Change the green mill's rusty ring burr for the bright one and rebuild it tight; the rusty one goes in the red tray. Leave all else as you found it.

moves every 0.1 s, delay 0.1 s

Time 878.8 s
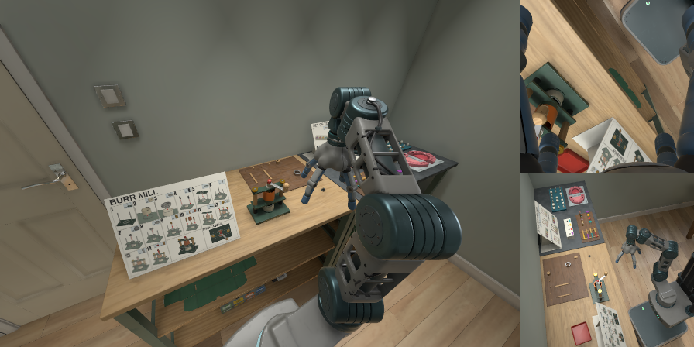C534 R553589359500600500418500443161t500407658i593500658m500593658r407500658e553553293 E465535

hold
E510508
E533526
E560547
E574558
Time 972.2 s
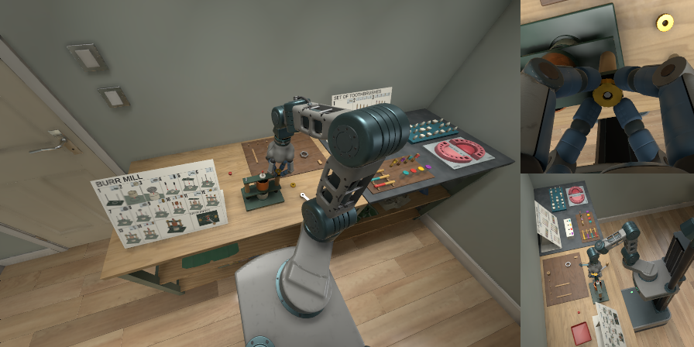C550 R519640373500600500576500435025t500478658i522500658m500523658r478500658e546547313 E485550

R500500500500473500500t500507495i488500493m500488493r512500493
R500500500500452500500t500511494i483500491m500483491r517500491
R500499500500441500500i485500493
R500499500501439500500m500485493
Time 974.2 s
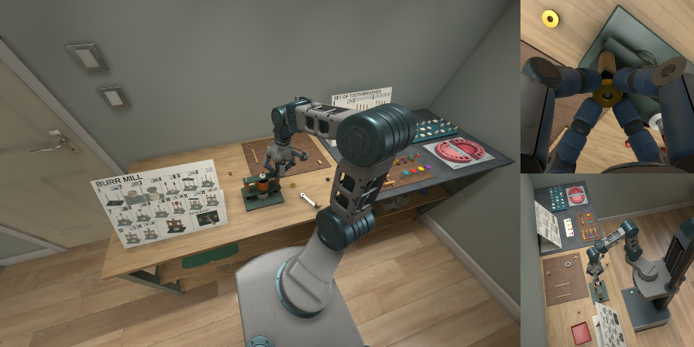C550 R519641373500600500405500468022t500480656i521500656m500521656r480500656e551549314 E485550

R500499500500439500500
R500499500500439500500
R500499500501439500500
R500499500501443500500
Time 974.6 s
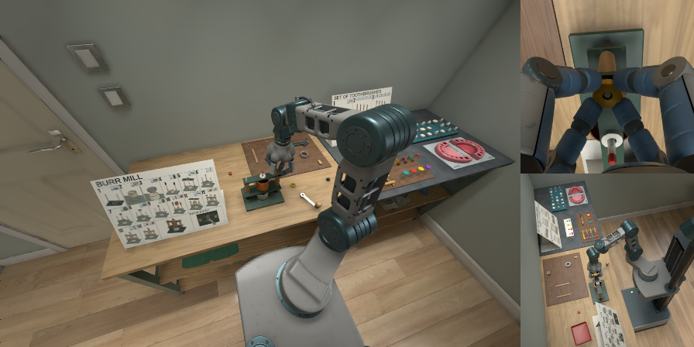C550 R519641373500600500466500406022t500480656i521500656m500521656r479500656e552549315 E485550

R500499500500463500500
R500499500500486500500
hold
Rt500505498i491499496m500490496r510499495
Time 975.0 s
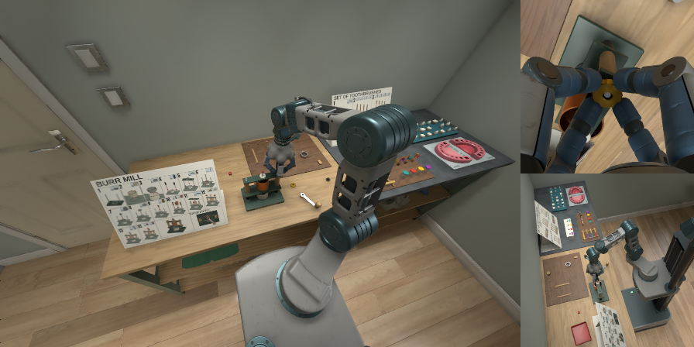C550 R519640373500600500498500400022t500480656i521500656m500521656r480500656e552549315 E485550

hold
Ri490499496r511499495
R500499500r511499495
R500498500
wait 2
R500498500500501500500t500503499i495500498m500495498r506500498
R500498500500502500500t500500499i500500499m500500499r500500499
R500499500500503500500t500498500i502500500m500502500r498500500
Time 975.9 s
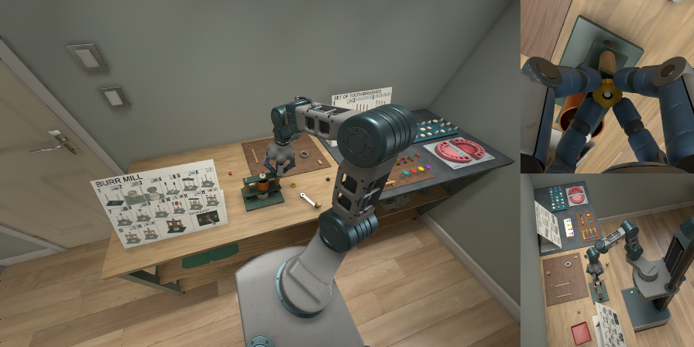C550 R519640373500600500496500400024t500479657i521500657m500522657r479500657e552549314 E485550

R500499500500508500500t500496500i504500500m500504500r496500500
R500499500500528500500t500493500i507500500m500507500r493500500e503502500
R500500500500548500500t500493500
R501500499500559500500t500496501r495500501
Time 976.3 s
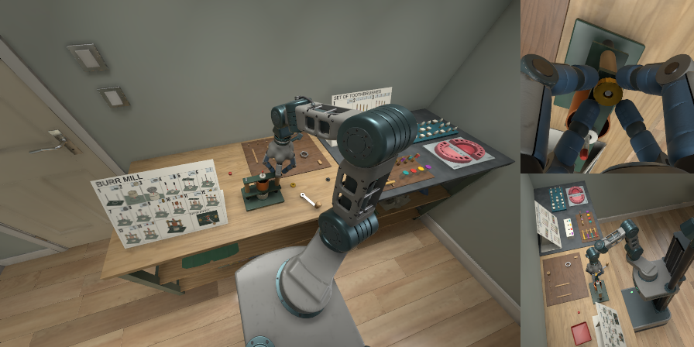C550 R519640373500600500468500405035t500473657i527500657m500527657r473500657e552550314 E485550

R500500500500561500500t500498501i502500501
R500500500500561500500
R500500500500561500500
R500501500499561500500m500501501
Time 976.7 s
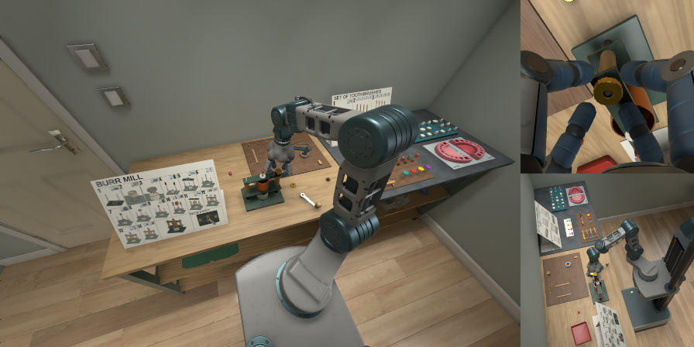C550 R520640373500600501406500465041t500470657i530500658m500530657r470500658e552549314 E485550

R500500500499561500500
R500500500500561500500
R500500500500561500500
R500500500500561500500
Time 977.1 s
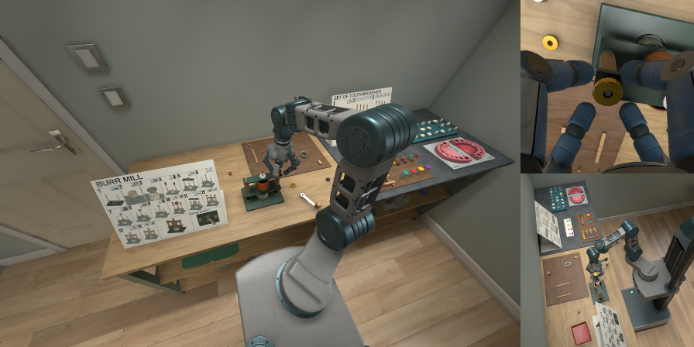C550 R519640373500600500409500541042t500470657i530500658m500531658r470500658e551549314 E485550

R500500500500561500500
R500500500500561500500e501501500
R500500500500561500500
R501499500500561500500
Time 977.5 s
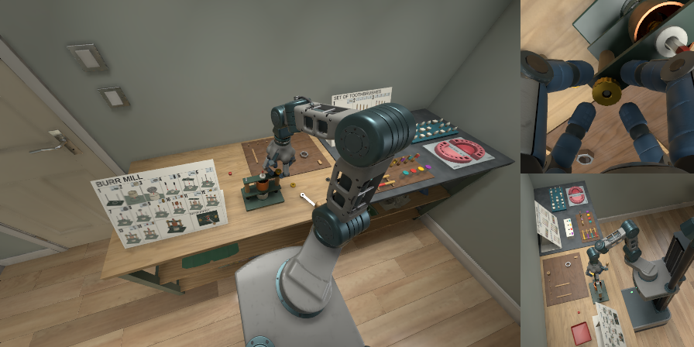C550 R519640373500600500475500597042t500470657i530500658m500531658r470500658e551548314 E485550

R499499500500560501500
R499500500500560501500
R501500500500561500500
R500500500500561500500
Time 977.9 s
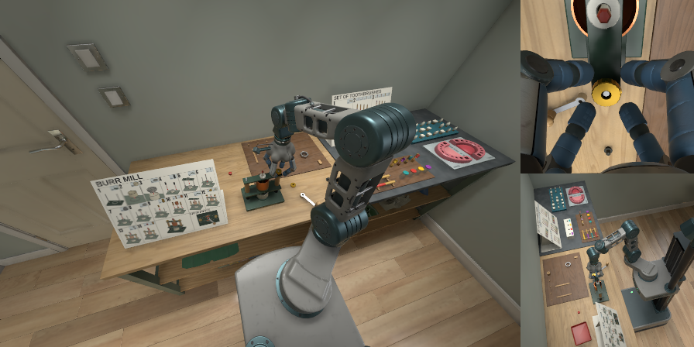C550 R519640373500600500568500573042t500470657i530500658m500531658r470500658e549548314 E485550

R500500500500561500500
R500500500500561500500e499500500
R500500500500561500500
R501500499500561500500
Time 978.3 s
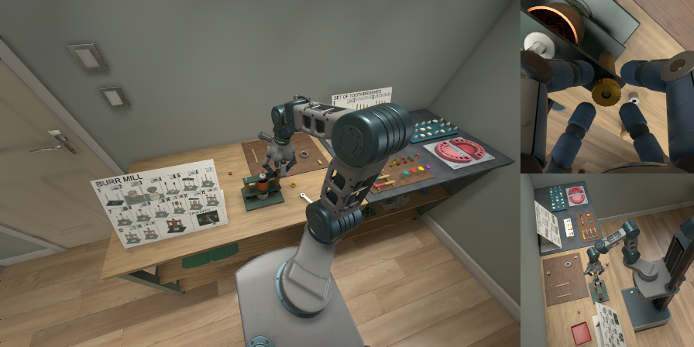C550 R519640374500600500600500504042t500470657i530500658m500531658r470500658e548548313 E485550

R500500500500557500500
R500500500500536500500
R500500500500514500500
hold
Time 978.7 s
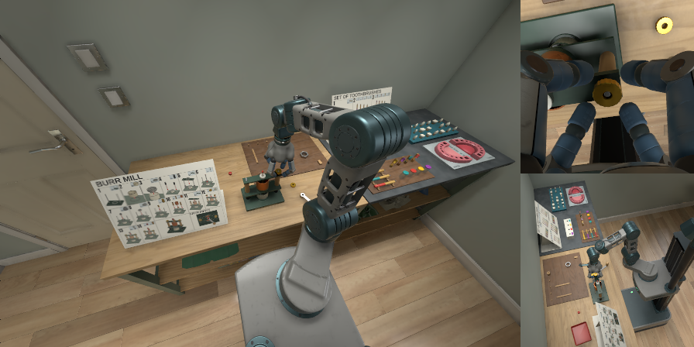C550 R520640373500600500576500435042t500470657i530500658m500531658r470500658e547547312 E485550

hold
hold
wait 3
R500501500
hold
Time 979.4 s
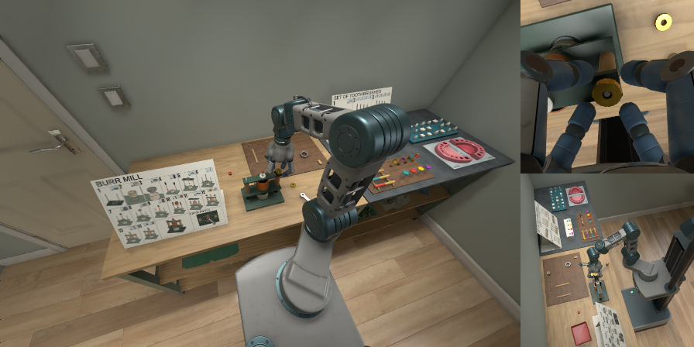C550 R519640373500600500574500433042t500470657i530500658m500531658r470500658e546547312 E485550

hold
hold
R500499500500499500500t500512500i487500500m500487500r512500500
R500500500500498500500
R500500500500496500500t500509500i491500500m500491500r509500500
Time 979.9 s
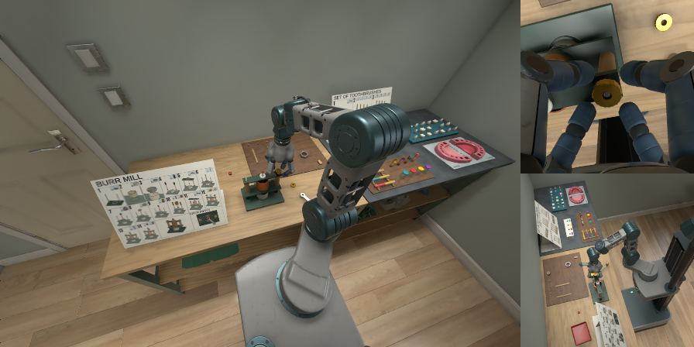C550 R519640373500600500575500434030t500476658i524500658m500525658r475500658e547547312 E485550

R500500500500492500500t500503498i495500497m500494497r506500497
R500500500500473500500t500507495i488500493m500488493r512500493
R500500500500452500500t500511494i482500490m500482490r518500490
R500500500500441500500
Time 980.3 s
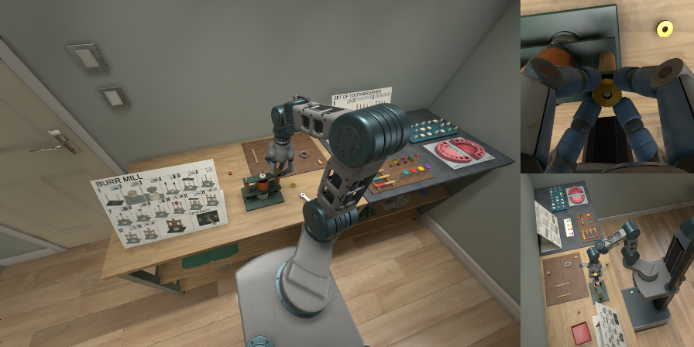C550 R519640373500600500586500449024t500479657i521500658m500522658r478500658e547547313 E485550

R500499500500439500500t500510495
R500499500500439500500
R500499500500439500500
R501499500500438500500
